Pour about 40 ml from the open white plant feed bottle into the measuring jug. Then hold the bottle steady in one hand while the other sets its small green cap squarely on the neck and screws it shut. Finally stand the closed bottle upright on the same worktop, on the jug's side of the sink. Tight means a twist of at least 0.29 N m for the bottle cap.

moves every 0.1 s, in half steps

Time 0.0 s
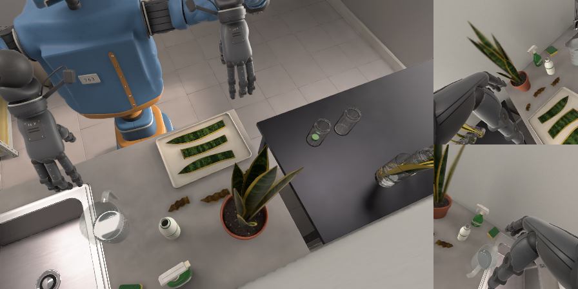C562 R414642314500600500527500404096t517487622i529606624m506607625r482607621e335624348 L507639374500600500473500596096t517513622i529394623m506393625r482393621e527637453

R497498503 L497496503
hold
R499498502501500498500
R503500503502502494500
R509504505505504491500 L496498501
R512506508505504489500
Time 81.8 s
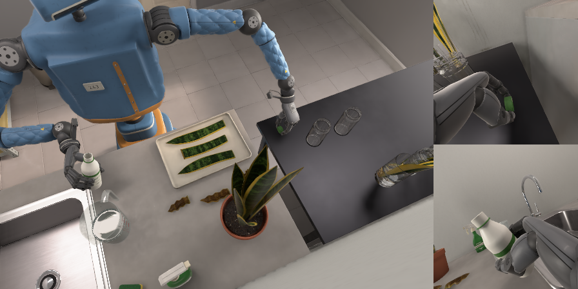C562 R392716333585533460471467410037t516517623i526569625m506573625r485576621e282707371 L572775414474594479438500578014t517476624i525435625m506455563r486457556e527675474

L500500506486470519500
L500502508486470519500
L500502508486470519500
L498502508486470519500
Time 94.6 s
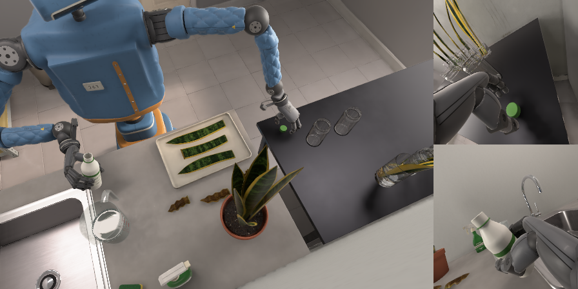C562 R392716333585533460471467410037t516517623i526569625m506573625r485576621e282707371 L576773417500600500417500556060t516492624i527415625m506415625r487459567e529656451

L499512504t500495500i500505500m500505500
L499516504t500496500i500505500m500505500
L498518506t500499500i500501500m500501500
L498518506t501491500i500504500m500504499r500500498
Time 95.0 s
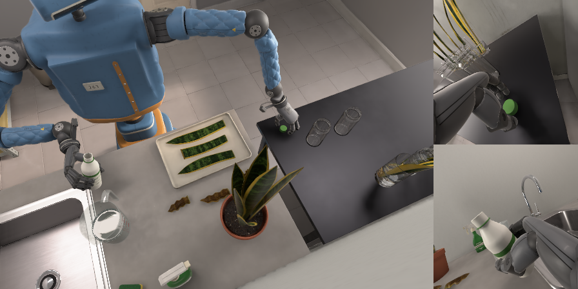C562 R392716333585533460471467410037t516517623i526569625m506573625r485576621e282707371 L576778418500600500417500556052t517488624i527419625m506419625r487459567e530660452

L499512502t500499500i500502500m500502500r500500499
L497504501t500495500i500504500m500504500
L497500501t500502500i500499500m500500501
Li500499500m500499500
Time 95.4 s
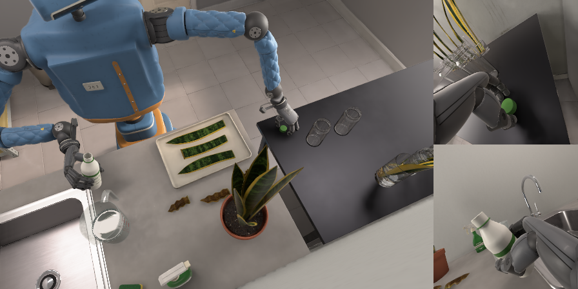C562 R392716333585533460471467410037t516517623i526569625m506573625r485576621e282707371 L576779418500600500417500556046t516484624i526422625m506422625r487459566e530662452

L497500503
Lt500498500i500503500m500503500
Lt500496500i500505500m500505500
Lt500495500m500505500
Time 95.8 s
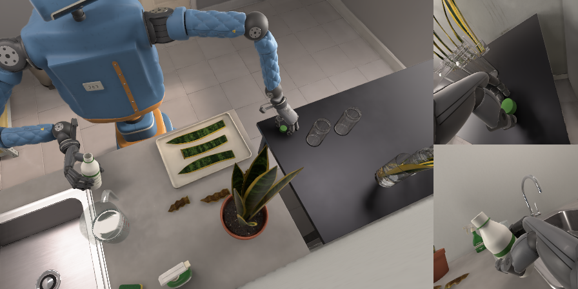C562 R392716333585533460471467410037t516517623i526569625m506573625r485576621e282707371 L576779418500600500417500556043t516484624i526424625m506425625r487459566e530662452

Li499505500m500505500
Lt501495500i499505500m500505500
Li499505500m500505500
Lt501495500i499506500m500505500
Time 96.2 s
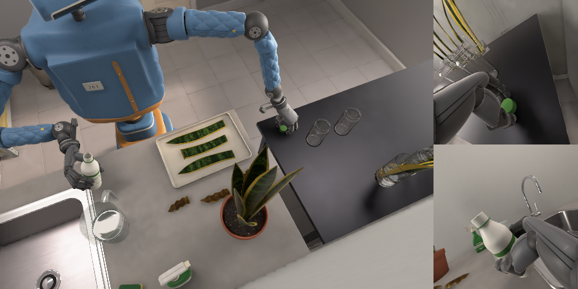C562 R392716333585533460471467410037t516517623i526569625m506573625r485576621e282707371 L576779418500600500417500556035t516481624i526429625m506431625r487459566e530662452

Lt501495500i499506500m500505500
Lt501494500i499506500m500505500
Lt500494500i499506500m500505500
Lt500494500i499507500m500505500
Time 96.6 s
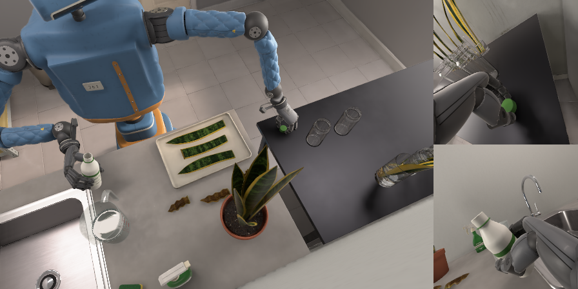C562 R392716333585533460471467410037t516517623i526569625m506573625r485576621e282707371 L576779418500600500417500556027t516479624i525435625m506437625r487459566e530662452

Lt500497499i500503499m500501499
Lt501485496i499507497m500505497r500500499
Lt503473492i499513495m500510495r500500497
Lt504465488i499517494m500514494
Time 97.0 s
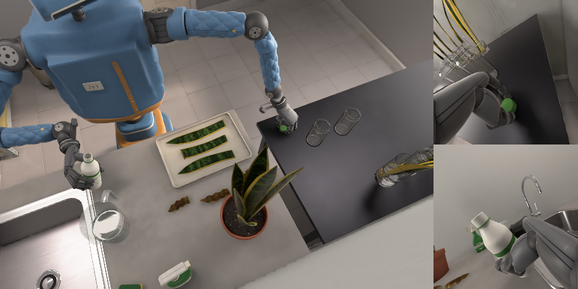C562 R392716333585533460471467410037t516517623i526569625m506573625r485576621e282707371 L576779418500600500417500556023t516477623i525436625m506438624r487459564e530662452

Lr500500497
Li499518494r500500497
hold
Lt505468489r500500497
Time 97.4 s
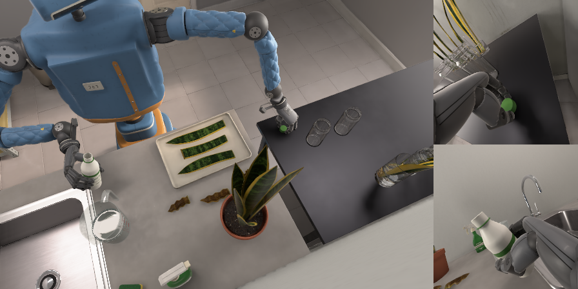C562 R392716333585533460471467410037t516517623i526569625m506573625r485576621e282707371 L576779418500600500417500556022t515476623i525436625m506439624r487459561e530662452

L499498504
L499492504r500499497
L497484503
L496464499t505474492i499515495m500511495r500499498
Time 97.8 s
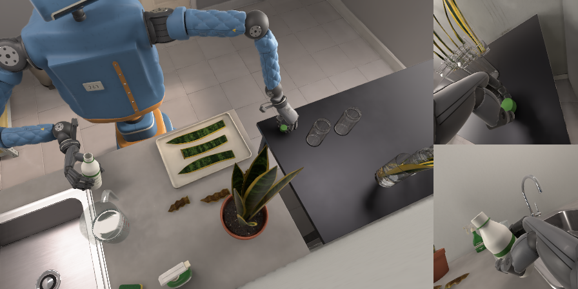C562 R393716333585533460471467410037t516517623i526569625m506573625r485576621e282707371 L576777418500600500417500556022t516476623i525436625m506438624r487458558e530661452

L494444498t504477494i499513496m500509496r500499499
L492422498r500499499
L490410499t504475493i499514495m500510496e484414485
L489408501t504472491i499516494m500511495e479416485
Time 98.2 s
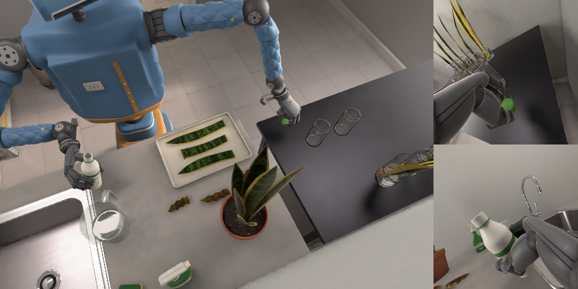C562 R392716333585533460471467410037t516517623i526569625m506573625r485576621e282707371 L574761417501600500417501556023t517476623i525435625m506439624r486457556e528646450

L491418501t504469489i499518494m500513494e478428489
L493440502t504468489e481448486
L496462501e487468488
L497480501t504475493i499515495m500510496e494486494
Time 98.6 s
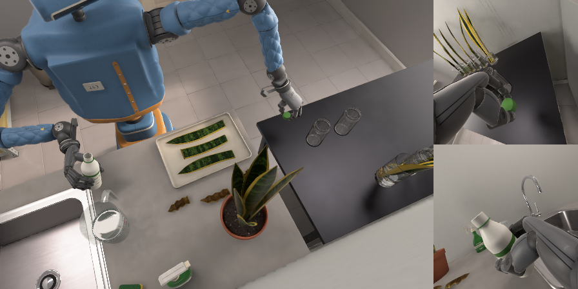C562 R392716333585533460471467410037t516517623i526569625m506573625r485576621e282707371 L573750417500600500417500556023t516476623i525435625m506439624r486457556e524634448

Lt504477493i499514495m500509496
hold
hold
L494492500499502504500
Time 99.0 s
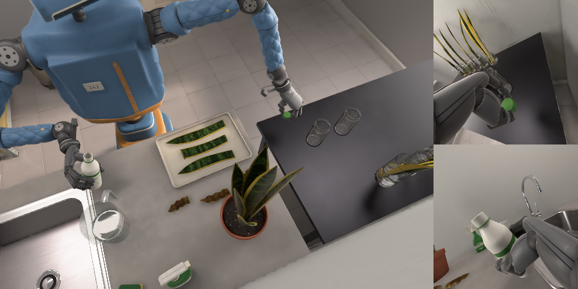C562 R392716333585533460471467410037t516517623i526569625m506573625r485576621e282708371 L573749417500600500417500556023t517476623i525435625m506439624r486457556e523633448

L490484499498502508500
L486474498496504511500
L482466497497508516500
L480462496496508520500
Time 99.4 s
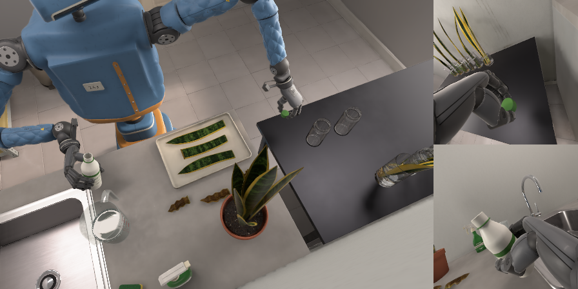C562 R392716333585533460471467410037t516517623i526569625m506573625r485576621e282708371 L570744416490599498420493560023t517476623i525435625m506439624r486457556e523632459

L478460495494508519500t502477494
L475458494493510521500
L473452492495510524500
L471450491494510525500
